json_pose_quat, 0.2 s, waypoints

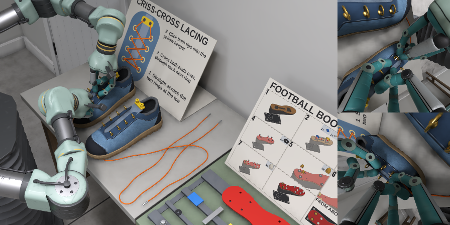R 461 66 83, 36 64 -67, -70 -29 -65, 7, tips 0 24 111, 5 1 145, -5 1 145. L 493 86 114, -31 -11 -94, -75 -58 32, 21, tips 0 -28 100, 12 -7 147, -12 -7 147. Base. Camera 461 -954 1000, 18 69 -70, 97 -26 0
{"right": {"position": [0.461, 0.066, 0.083], "rotation": [0.403, -0.802, 0.440, -0.003], "gripper": 0.007, "thumb": [0.000, 0.024, 0.111], "index": [0.005, 0.001, 0.145], "middle": [-0.005, 0.001, 0.145]}, "left": {"position": [0.493, 0.086, 0.114], "rotation": [0.123, 0.880, -0.444, -0.116], "gripper": 0.021, "thumb": [0.000, -0.028, 0.100], "index": [0.012, -0.007, 0.147], "middle": [-0.012, -0.007, 0.147]}, "base": [0.000, 0.000, 0.000]}

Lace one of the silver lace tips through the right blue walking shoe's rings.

{"right": {"position": [0.462, 0.067, 0.084], "rotation": [0.408, -0.800, 0.439, -0.006], "gripper": 0.016, "thumb": [0.000, 0.024, 0.112], "index": [-0.012, -0.002, 0.134], "middle": [0.012, -0.002, 0.134]}, "left": {"thumb": [0.000, -0.028, 0.101], "index": [0.013, -0.007, 0.147]}}
